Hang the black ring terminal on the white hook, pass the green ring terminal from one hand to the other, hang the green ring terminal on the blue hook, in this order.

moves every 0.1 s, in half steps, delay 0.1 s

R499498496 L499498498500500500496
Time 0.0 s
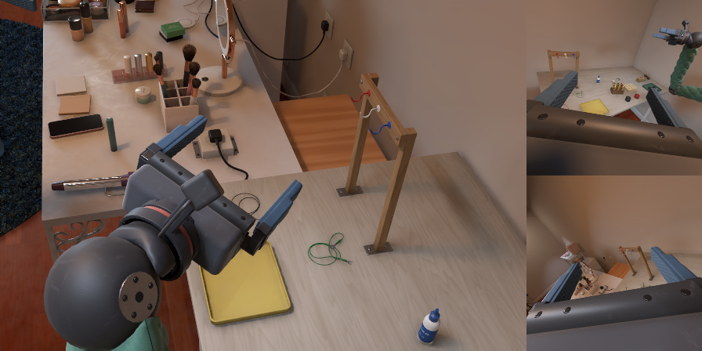C543 R503600362550507586582526450110e490696242 L408620462592507461461499408110e331738473

L509510496501502502500
L528530498507508504493
L548552501510512507500
L563568504513516512494
L570574503513516512500
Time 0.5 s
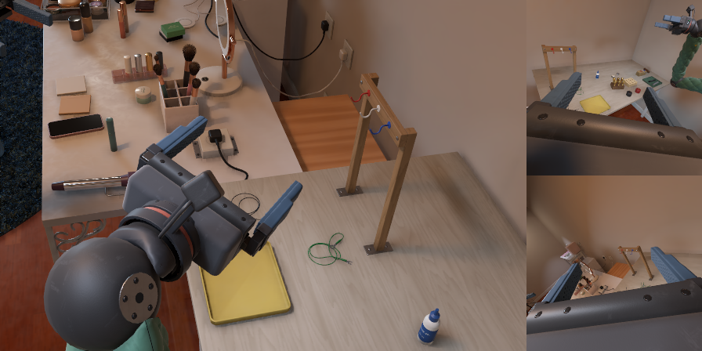C543 R503600362550507586582526450110e490696242 L415628462589513455455502411093e331740471

R497496497 L570576503515516513493e507506491
L572580502515518513500e509504496
L570576501515518513494e507496504
L572578504515518513500e508494509
L569576505515516513493e513490512
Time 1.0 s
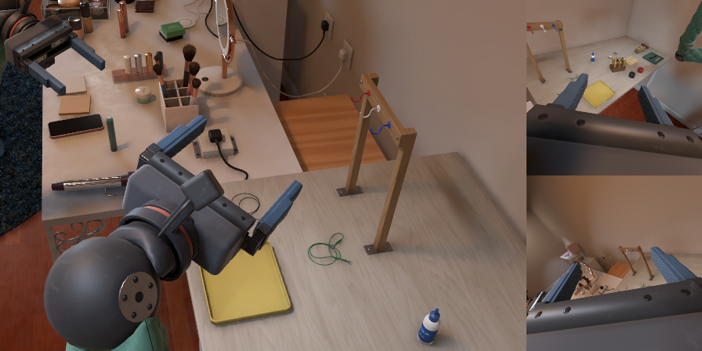C543 R503600362550507586582526450110e490696242 L434649464578528445441506420080e331741469

L571578506515516513500e518488516
L569576505515516513494e522486517
L569576505515518513500e528484518
L569576505515518513493e532482519
L569576505515516513500e536480519
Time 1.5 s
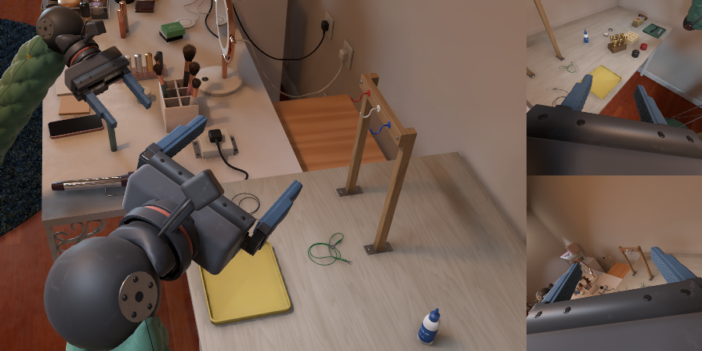C543 R503600362550507586582526450110e490696242 L453670466565544438428509431060e335738473

L569576507515516513494e541480518
L571576508515516513500e549480518
L569574507516516511493e551480517
L571576506516518511500e556478516
L569576507515518513494e561476513
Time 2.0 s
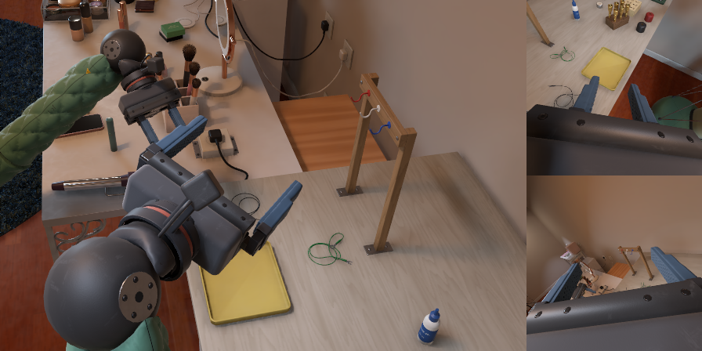C543 R503600362550507586582526450110e490696242 L471691468549558435417509445047e345734477

L569574507515516513500e566478508
L567572507516516511493e565472512
L569574507516516511500e563464518
L568574509515516513496e569464513
L561572505515516513500e573474500
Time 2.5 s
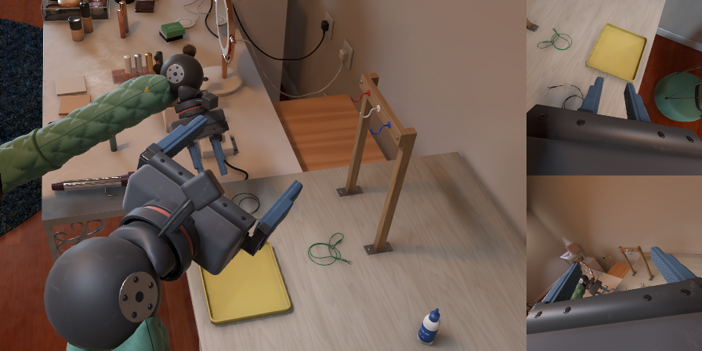C543 R503600362550507586582526450110e490696242 L489711470532571437409505459030e359727481

L554572501516516511500e569482491
L537566494512512508500
L518558488509508505500
L504548485507506504500
R497496497 L500536485505504504500
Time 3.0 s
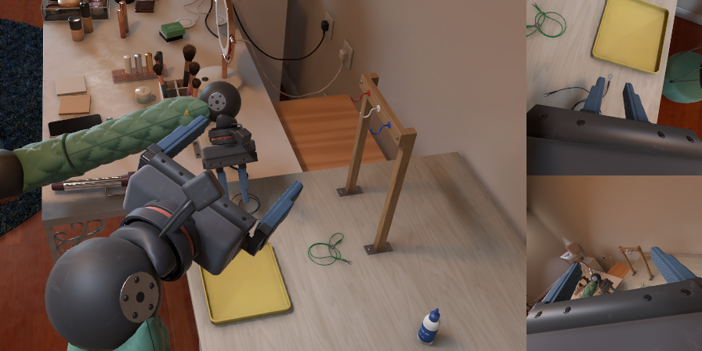C543 R503600362550507586582526450110e490696242 L500730470519579441404501471030e370723480

L501522490
hold
hold
hold
hold
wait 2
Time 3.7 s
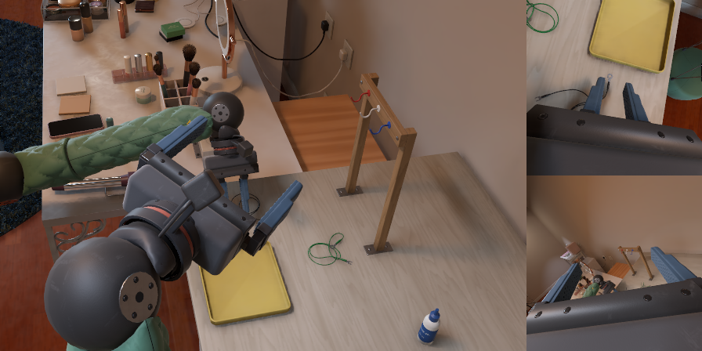C543 R503600362550507586582526450110e490696242 L500734468517580442404500472030e371724479

L497494497
L497492497
hold
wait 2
L504516495500502500495
L509534492500502500490e518512482
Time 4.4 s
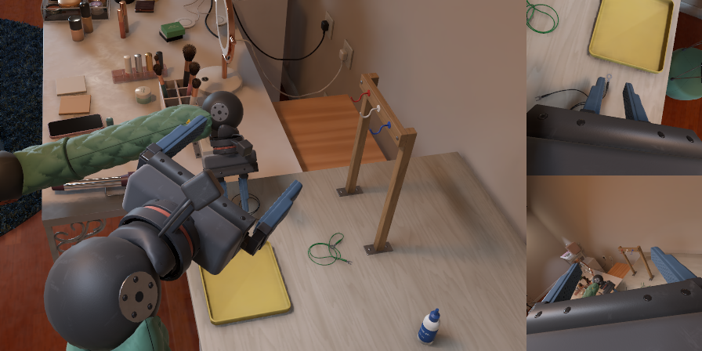C543 R503600362550507586582526450110e490696242 L500733468517580442404500472030e370724479

L510544488e519514478
L509542490502500501500e516512482
L506530493
L501520496
L499510498
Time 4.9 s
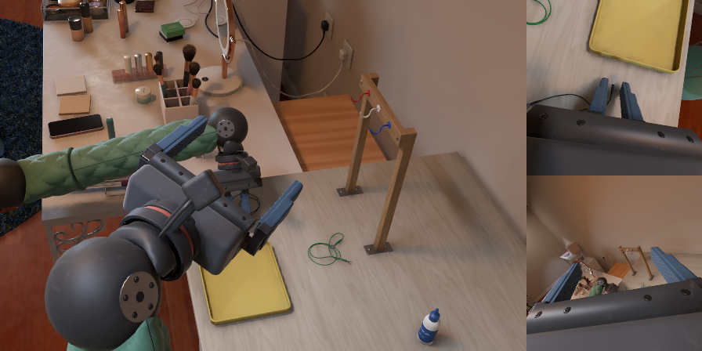C543 R503600362550507586582526450110e490696243 L502743467516580443404500473020e372726476

L499508498
L499504498
hold
hold
L499502498500500500480
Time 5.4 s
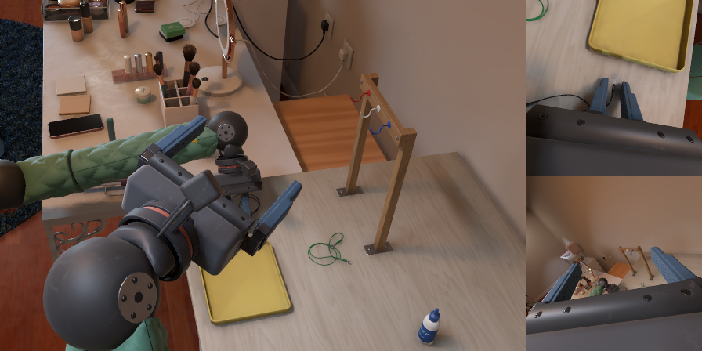C543 R503600362550507586582526450110e490696242 L502745467516580443404500473020e371727476

hold
hold
L499502498
L499498498
L499482498
L499462498
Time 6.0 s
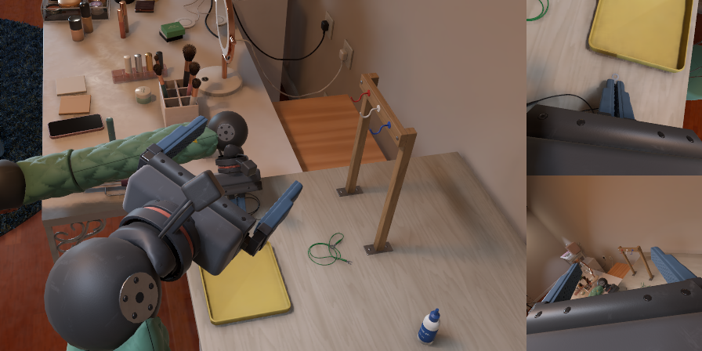C543 R503600362550507586582526450110e490696242 L502745467516580443404500473003e371727476

L499448498
L496448499
L498464499e518494497
L498484499
hold
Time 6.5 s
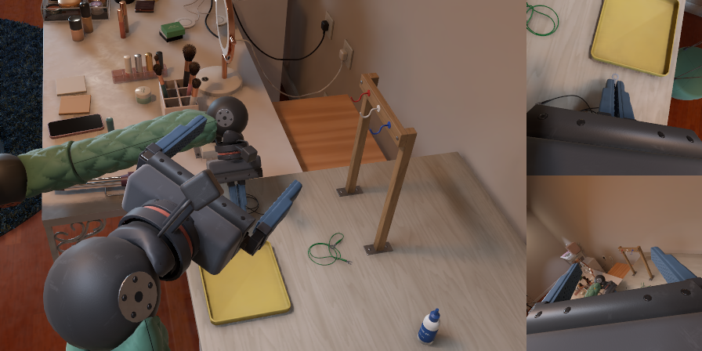C543 R503600362550507586582526450110e491696243 L502735466516580443404500473003e373724478

hold
L509478498499490498500
L519458499497480495500
L527438499498470493500
L532432499498466491500
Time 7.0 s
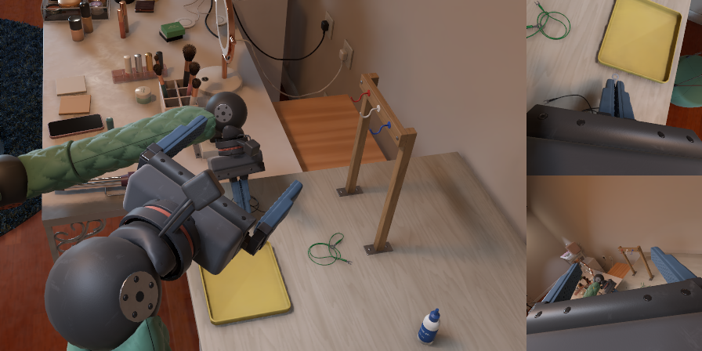C543 R503600362550507586582526450110e490696243 L505731467523579444407501464003e373725477

L535424500496462491500e520504487
L535424500495462490500e524506482
L535428500496464491500e523504484
L535428502496464491500e524498488
L533424501496464491500e527498487
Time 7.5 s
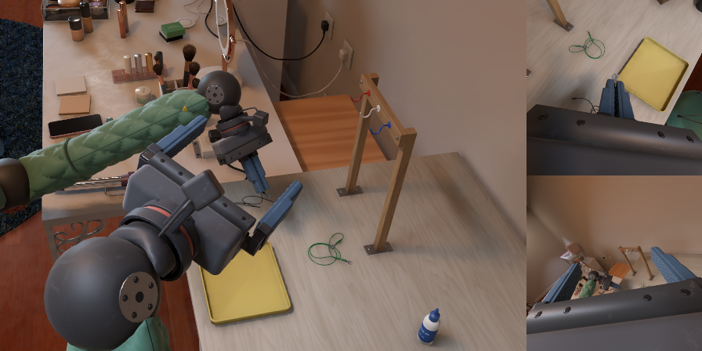C543 R503600362550507586582526450110e490696242 L514713467546575453424506436003e375725475

L533426501496464491500e529498485
L535424502497462489500e534498485
L532424503496462491500e535496485
L532424503496462491500e540492484
L532424503496462491500e542490483
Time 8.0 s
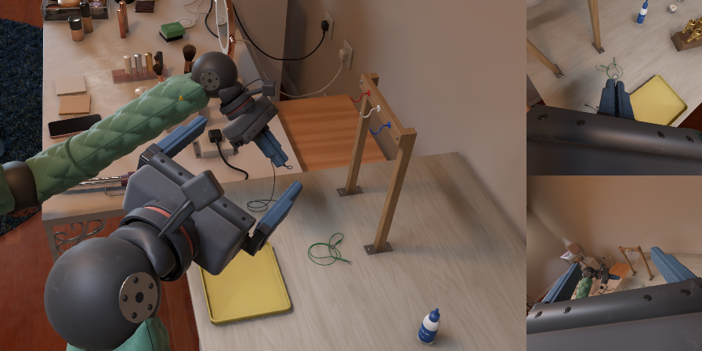C543 R503600362550507586582526450110e490696242 L523694468565569468449509414003e381725473

L532426505496462491500e544490483
L530424504496464491500e549488483
L530426502496464491500e552486479
L532426505498462491500e554482478
L538436507498464491500e555480476
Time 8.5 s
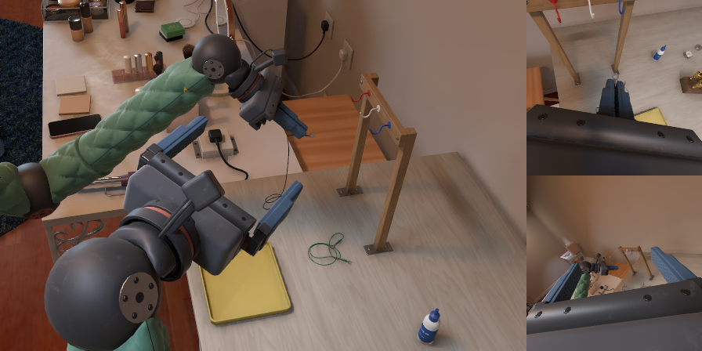C543 R503600362550507586582526450110e491696243 L532676470577563490480508402003e391722469

L543450510498470491500e555480476
L548470514498478493500e552480477
L550484514499486496500e547480480
L544492513499490498500
L533494507501494498500
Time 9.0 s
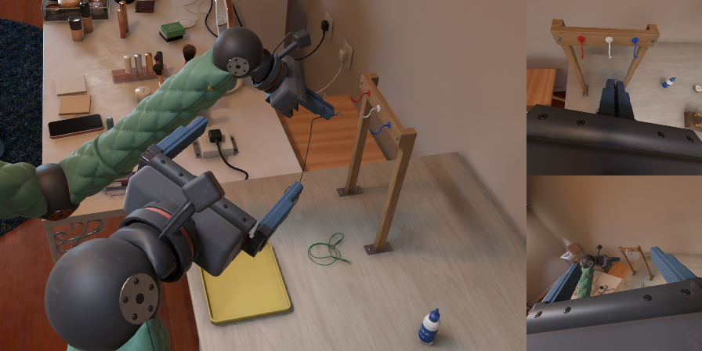C543 R503600362550507586582526450110e490696242 L544667473581559505502507400003e403717464

L515498504501496498500
L503496503
hold
hold
L498496499
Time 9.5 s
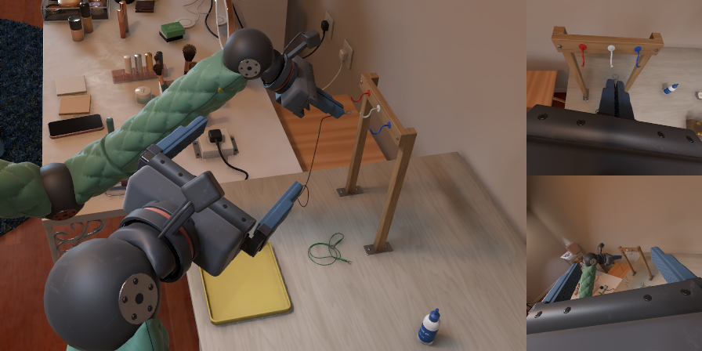C543 R503600362550507586582526450110e491696242 L547667474581558507504507400003e406716463

hold
hold
hold
hold
hold
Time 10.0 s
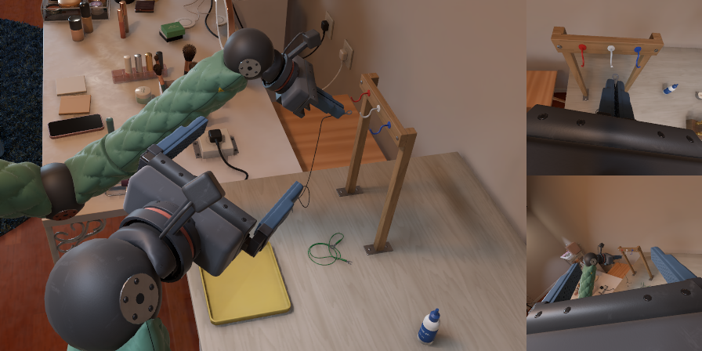C543 R503600362550507586582526450110e490696242 L547667474581558507504507400003e406716463

hold
L498496499
L505496504
L513496506
L519496507
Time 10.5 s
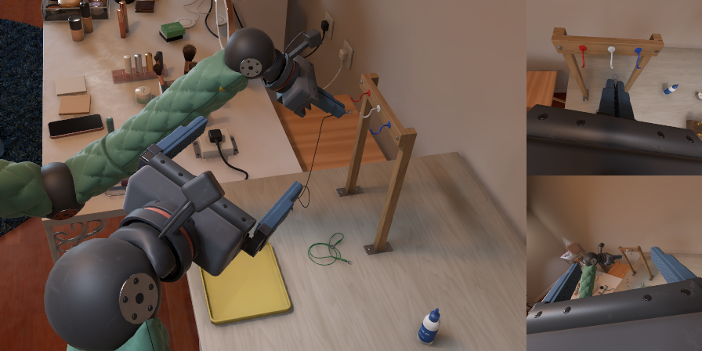C543 R503600362550507586582526450110e490696242 L548667474581558507504507400003e407715463

L521500508500498500500
L517502507501498498500
L510504503502500494500
L504506501502500492500
L504508501502500492500
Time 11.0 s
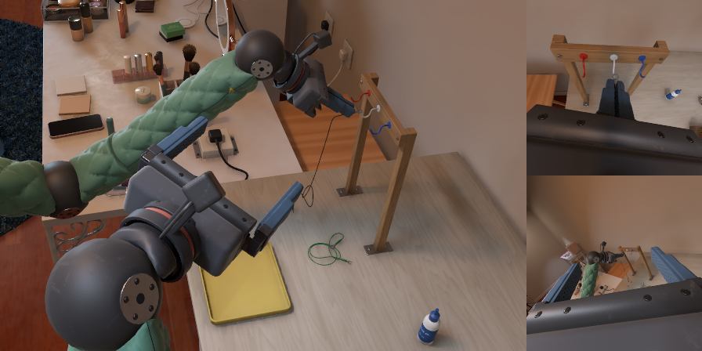C543 R503600362550507586582526450110e491696243 L553668476582556508505507400003e409714463

L504508501502500492500
L504508501502500492500
L504506501501500490500
L504506501501500490500e499516483
L502506501503500490500
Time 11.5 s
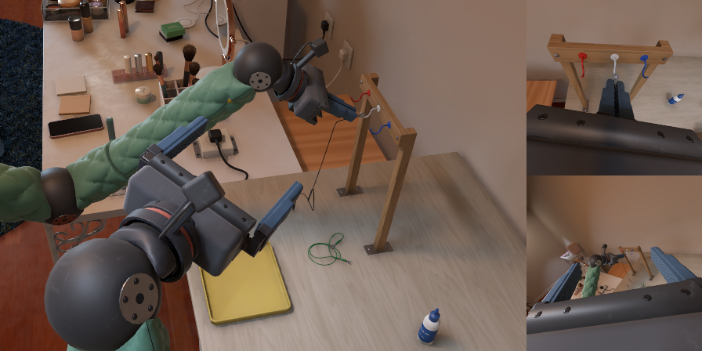C543 R503600362550507586582526450110e491696242 L555671476586550509505508400003e406717461

L502502501503500490500
hold
hold
hold
hold
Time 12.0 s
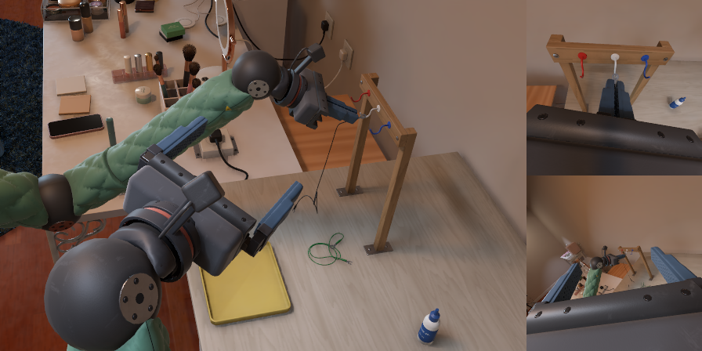C543 R503600362550507586582526450110e490696242 L555672476589545509506509401003e405720460

hold
L498498499500500500519
hold
hold
hold
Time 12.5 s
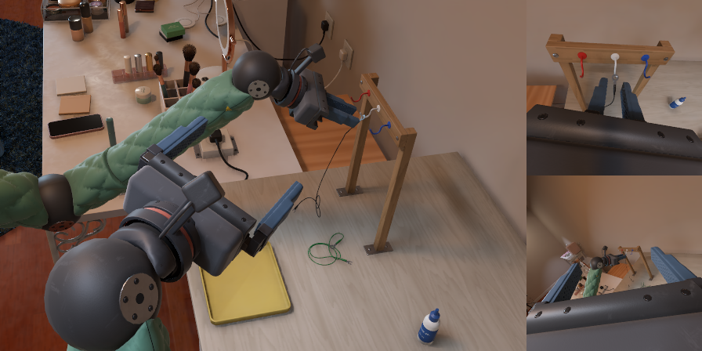C543 R503600362550507586582526450110e490696242 L555672476589545509506509401022e405720460

L496496499
L484494498
L468490497
L457488496
L454490493500500500508
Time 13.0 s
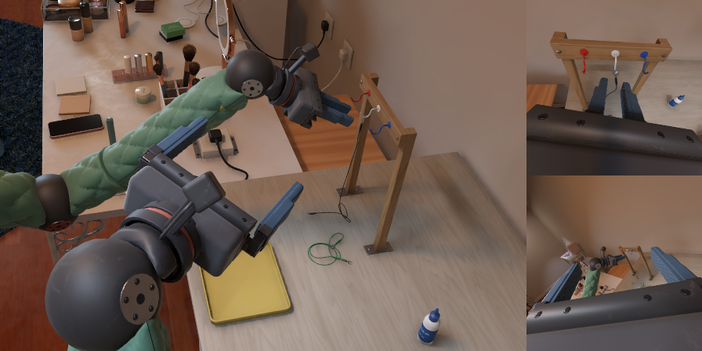C543 R503600362550507586582526450110e490696242 L551671476589545510506509401022e403721460

L443494488496500505500e480512505
L430498484492502514500e479510509
L444498486494502513500
L471496494
hold
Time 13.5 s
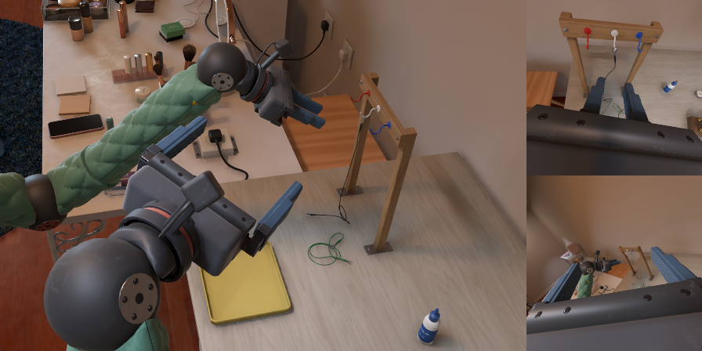C543 R503600362550507586582526450110e491696242 L538671473585551507505507400030e396724463

hold
hold
hold
hold
hold
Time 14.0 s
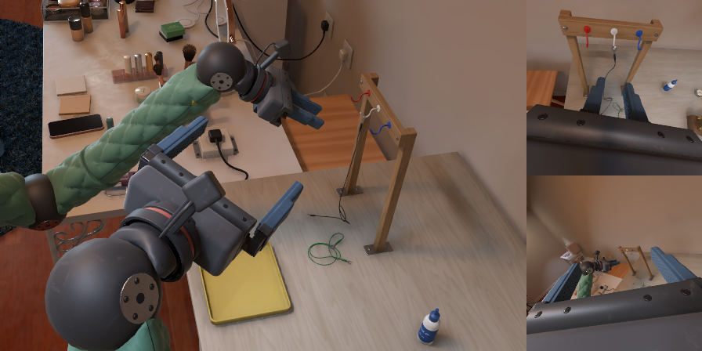C543 R503600362550507586582526450110e491696243 L538671473585552507505507400030e396724463

hold
hold
hold
hold
hold
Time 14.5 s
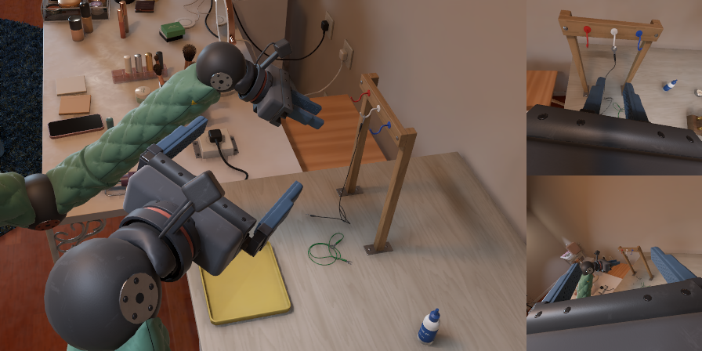C543 R503600362550507586582526450110e491696243 L538671473585552507505507400030e396724463

hold
hold
hold
hold
R506520516496500501496 L489502495499510502500
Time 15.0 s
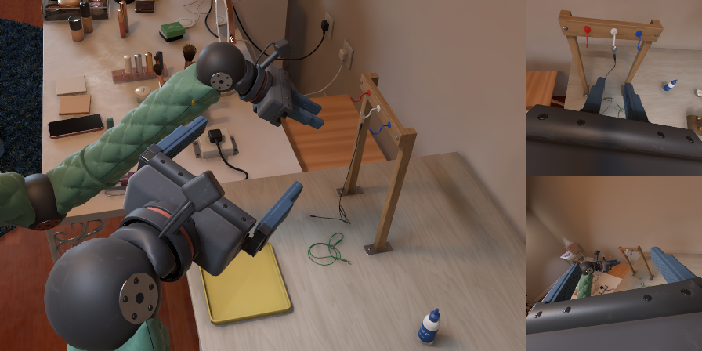C543 R503600362550507586582526450110e491696243 L538671473585552507505507400030e396724463

R517546536493502502490 L479508488499520504500
R525570557489502503500 L469512485500530506500
R527580566486502504492 L464514481500534508500
R530586569484502506500 L460514480500536508500e477494521
R531588567486502506494 L458516480500538506500e481496517
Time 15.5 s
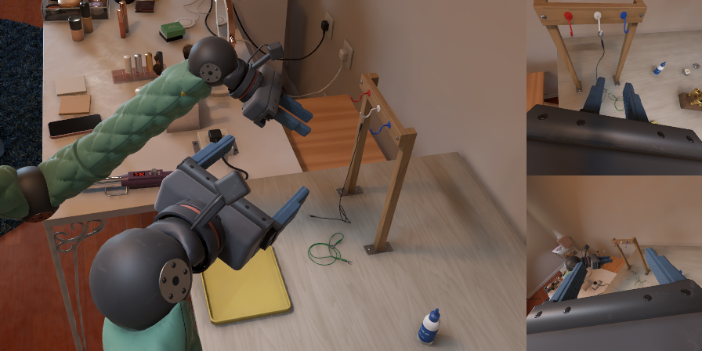C543 R509615374551516584581524446094e489701247 L532674470582556489483506402030e391723468

R533588566486502504500 L459516478502540507500e482494518
R529588565486502504494 L460514480502538509500e486490519
R529586565484502506500 L459514478502538509500e491490516
R531586565484502506494 L458514480500538508500
R533586566484502504500 L456516479500538508500
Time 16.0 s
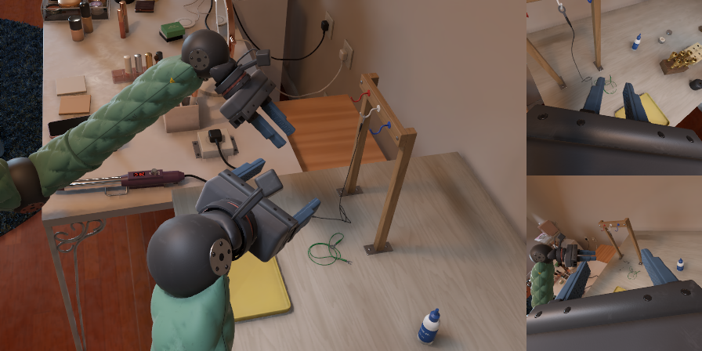C543 R518638392551530580579520442076e486707255 L522679465570561464451505413030e385722473

R533586566486502504494 L458514480500538508497
R531586565486502504500 L459516478502538509500
R532586563486502506494 L458514480502536509500
R532586563486502506500 L464510481502532507500e508492502
R532586563486502504494 L471506485501524504500
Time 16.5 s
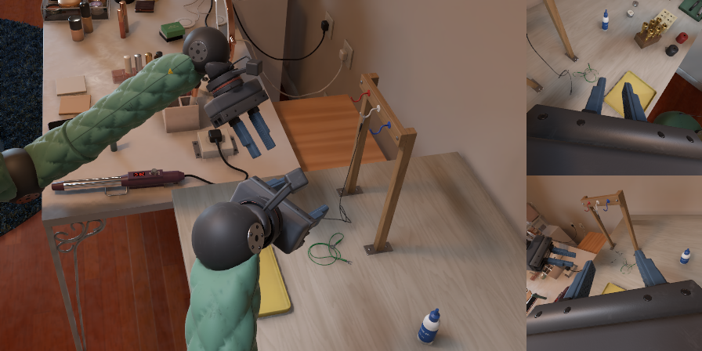C543 R527662410551542575577516438064e485711266 L511684460551566445426501433027e381720478

R530584563486502504500 L486502490499514504500
R532584563484502506494 L493500496
R531586565484502506500
R530584563486502504494 L499496498
R531584561486502504500
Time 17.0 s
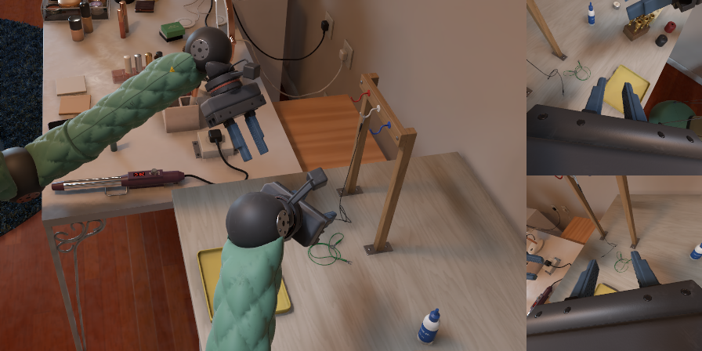C543 R536685427550554568576511435046e484713279 L508685459544567440420499440027e381719478

R534584564486502504494
R532584563486502504500
R531584565486502504494
R531584565484502506500
R532584563484502506496
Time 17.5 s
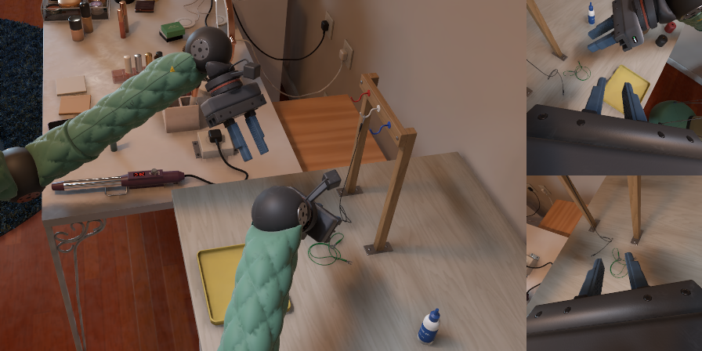C543 R545708445548564559574506433034e482712295 L509685459544567440420499440027e382719478

R530580556486502504500
R526576547489502503500
R520568531491502504500e495478555
R513560518493502502500e509466536
R512542508496502501500e509470526
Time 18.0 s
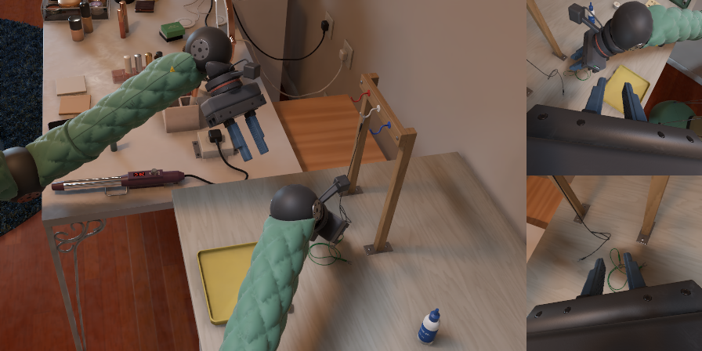C543 R552729457546573551573501432030e480708312 L509685459544567440420499440027e382719478

R507530504496500501500
R501516502
hold
R499496498
hold
hold
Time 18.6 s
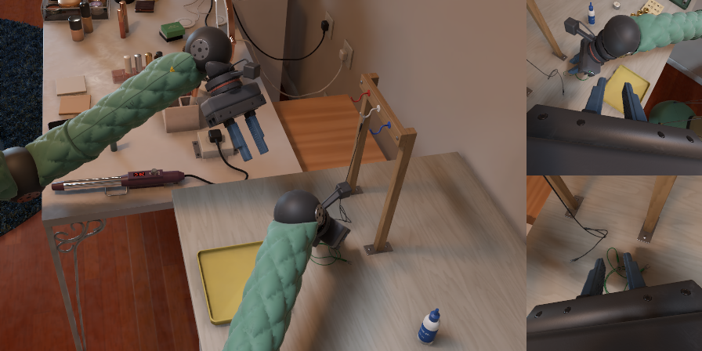C543 R553735459546574549573500431030e482704314 L508685459544567440420499440027e381719478

hold
R499494496
R497492495 L499496496
hold
L499496496
R499496498
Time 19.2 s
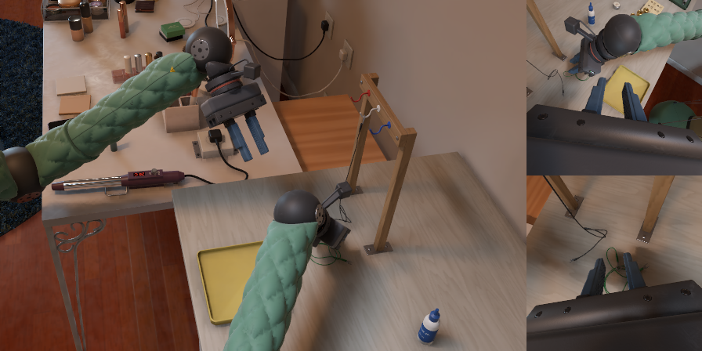C543 R553734458546574549573500431030e482704313 L509685459544567440420499440027e382719478

hold
R501500498500500500492
R505514504500502500500
R509526507500502500490
R510530509500502500500
R513530506
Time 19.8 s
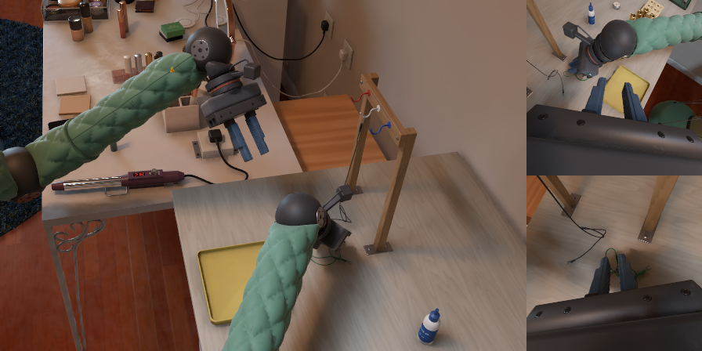C543 R555739460546575548572500431015e481704315 L509685459544567440420499440027e382719478

R505522504
R500514500
R499510498
R499506498
hold
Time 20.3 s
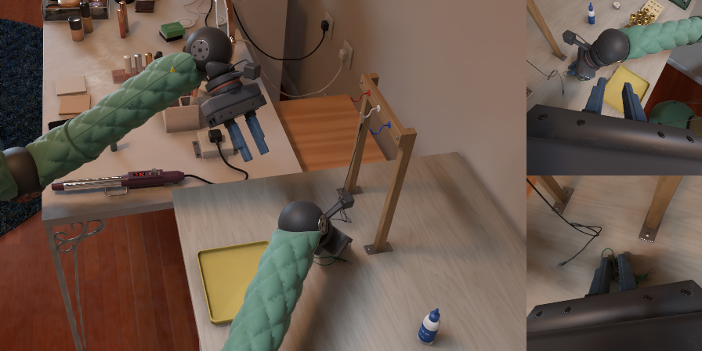C543 R556744461546575548572500430015e480705318 L509685459544567440420499440027e382719478

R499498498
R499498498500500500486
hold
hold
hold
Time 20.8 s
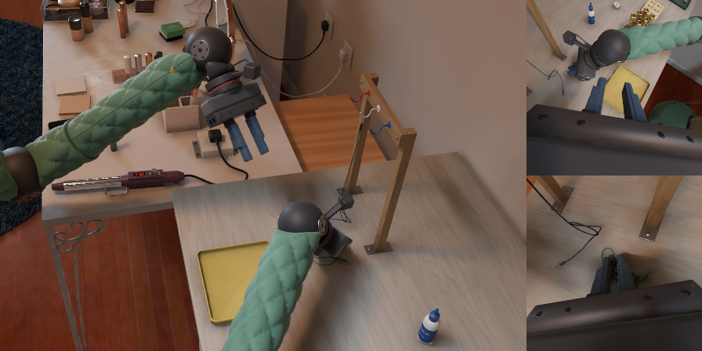C543 R556744461546574548572500430004e479705318 L509685459544567440420499440027e382719478

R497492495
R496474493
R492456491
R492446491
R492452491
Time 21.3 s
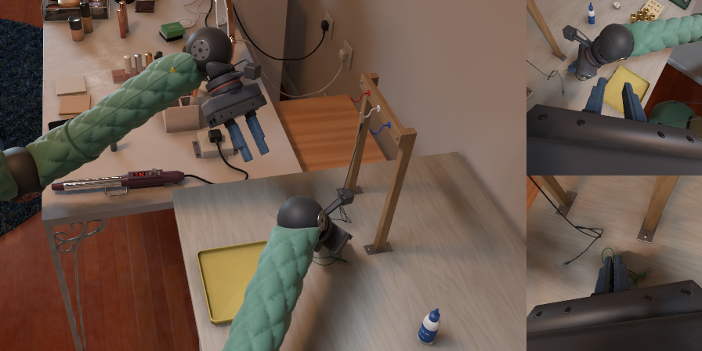C543 R555739460547575548572500430004e481705316 L509685459544567440420499440027e382719478

R496470493
hold
hold
hold
hold
R492486491502490501500 L506498487
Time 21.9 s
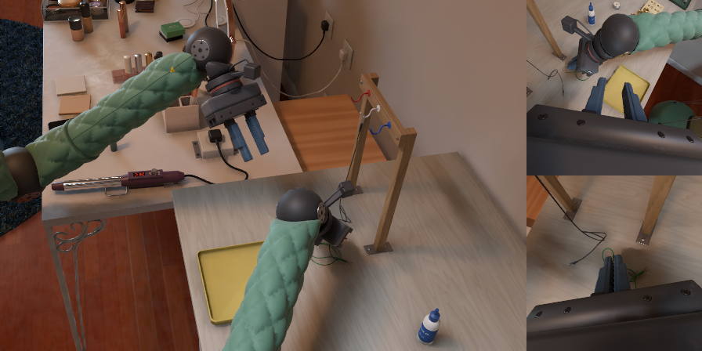C543 R555735459546575548572500430004e482703315 L509685459544567440420499440027e382719478

R486476484502480501500 L512500480502500501500
R482466476502470499500 L516502473
R476460474504464499500 L515500475
R474458474504460501500 L515502477
R475458472504460501500 L515504477
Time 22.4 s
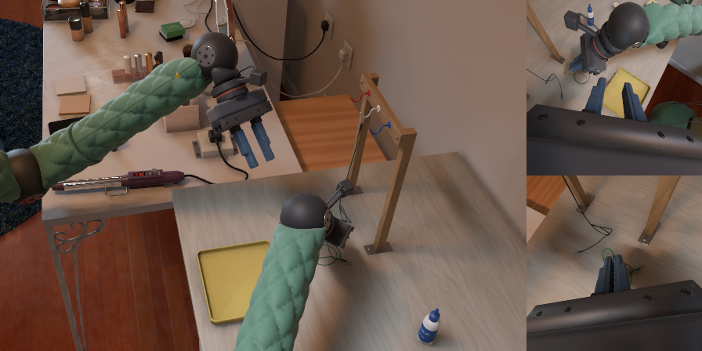C543 R551729455537573557583500445004e485703306 L512686455544567441420500440027e384719476

R472458473502460501500 L515506475502500501500
R473460471502460501500 L516508473e524506480
R473458471504460501500 L516508473
R473458471504460501500 L516508471
R475456470504460501500 L515508475
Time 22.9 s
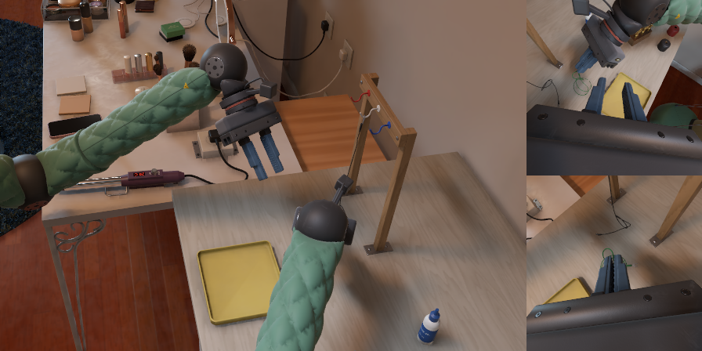C543 R544720449515572567597501477004e490700295 L516688449544568441420500440027e388721473

R473458471504460501500 L515508477
R473460470502460501500e504492499 L512510480
R474460468502460501500 L509510484
R472458467502460501500 L508512486
R472458467504460501500 L509510484
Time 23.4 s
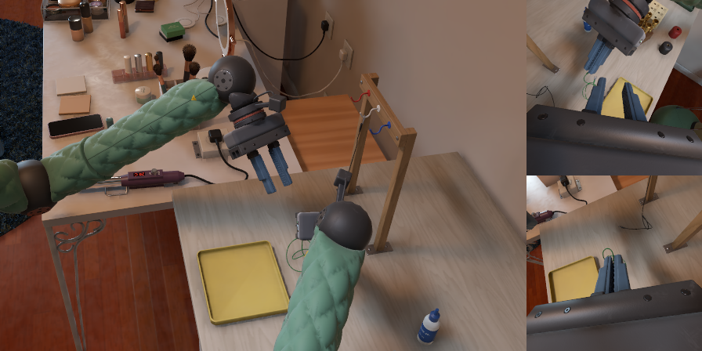C543 R538710442491571570599502512004e493697289 L520691444544568441420500440027e390722471

R474458468504460501500 L506508485
R474458468502460501500 L506508487
R473460471502460501500 L505508489
R471468479502462501500 L503506490
R473478494502468501500 L503504490
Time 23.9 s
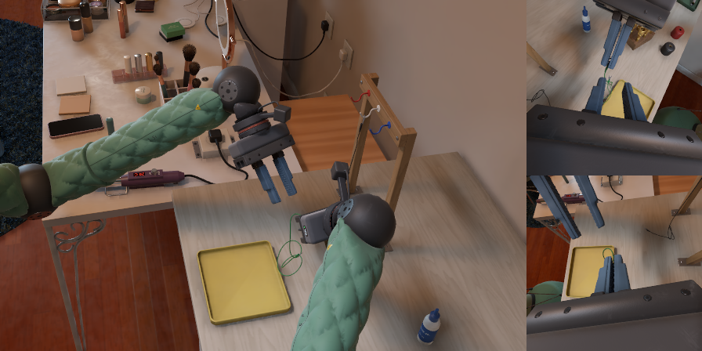C543 R531700434467569564589501545004e495692288 L522694441544568441420500440027e391723469

R474486509502478501500 L505504491
R482494512502488501500
hold
hold
hold
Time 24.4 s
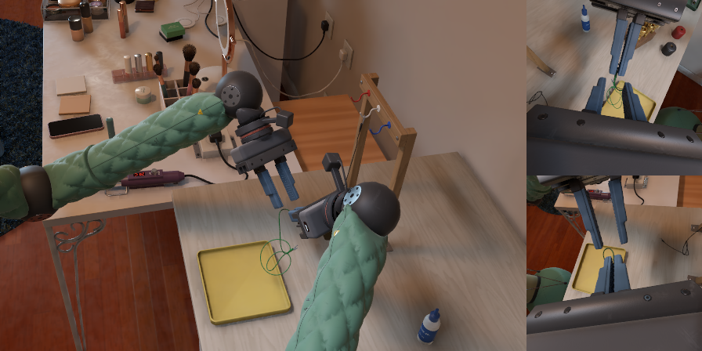C543 R527698435455568559580501560004e495690293 L523696440544568441420500440027e391723468

hold
hold
hold
R498496499 L498496499
hold
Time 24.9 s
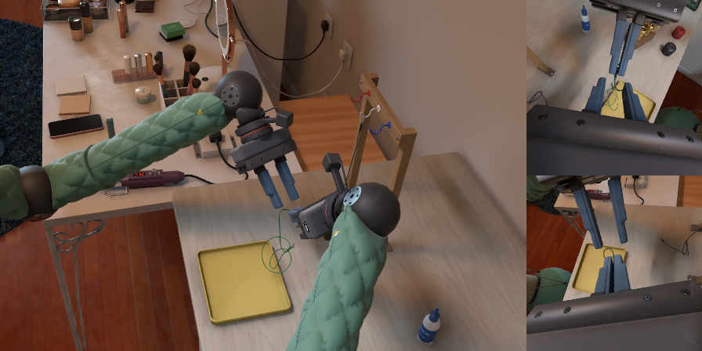C543 R527698435456568559580501560004e495691293 L523696440544568441420500440027e391723468

hold
hold
hold
hold
hold
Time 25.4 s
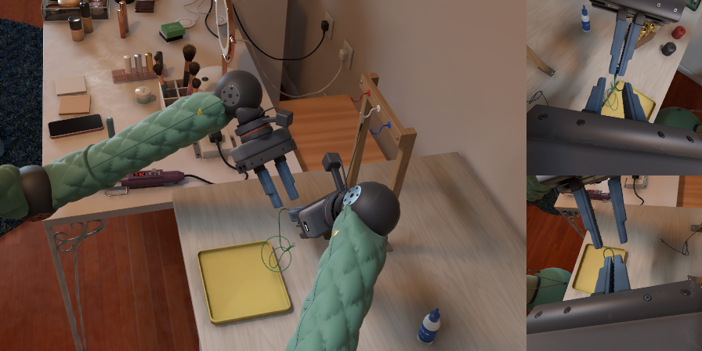C543 R527698435456568559580500560004e495690293 L523696440544568441420500440027e391723468

hold
hold
hold
hold
hold
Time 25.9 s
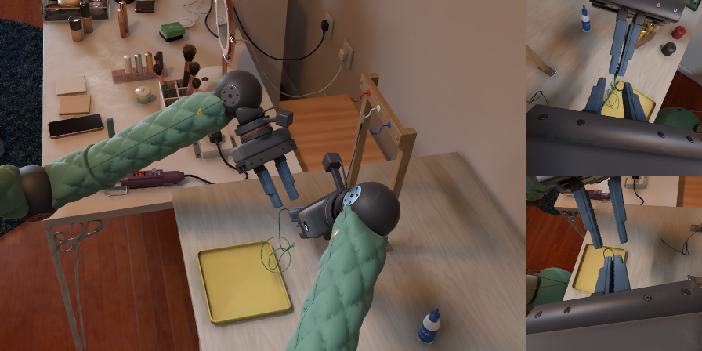C543 R527698435456568559580501560004e495690293 L523696440544568441420500440027e391723468

L502506492502502501497
L504514487502502501495e515504485
L506516485e516506482
L506512487500502500500
L505508489
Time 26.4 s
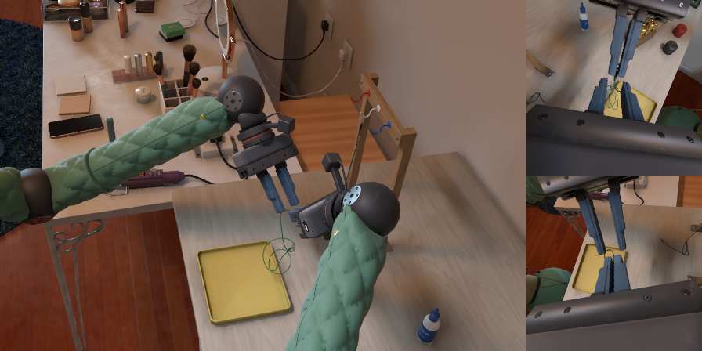C543 R527698435456568559580501560004e495690293 L524699439543569441420500441022e392724467

L503506488
L502502492
hold
hold
L499496498500500500478
